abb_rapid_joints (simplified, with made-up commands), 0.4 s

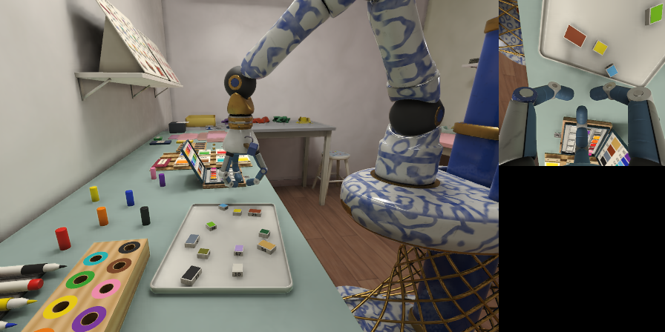R joints -31 33 -37 108 26 47 -6, 501 10 52, 1 -1 -100, 97 -24 1, 27, tips 0 -21 132, 19 11 133, -19 11 133. Torso joints 449. Base. Camera 503 592 277, -4 -96 -29, -100 4 0
MoveAbsJ [-30.9,32.6,-37.4,108.4,25.8,47.1,-6.1], v10, fine, tool0;
g_MoveTo 27.1;
Set_thumb [0.0,-21.5,132.4];
Set_index [18.5,10.9,132.7];
Set_middle [-18.8,10.9,132.9];
Set_torso [448.6];
Set_base [0.0,0.0,0.0];

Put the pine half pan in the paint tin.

MoveAbsJ [-44.5,31.6,-37.7,111.7,26.3,45.3,13.3], v300, fine, tool0;
Set_thumb [0.0,-22.2,132.5];
Set_index [18.9,10.3,132.8];
Set_middle [-19.1,11.0,132.9];
Set_base [-0.1,0.1,0.0];
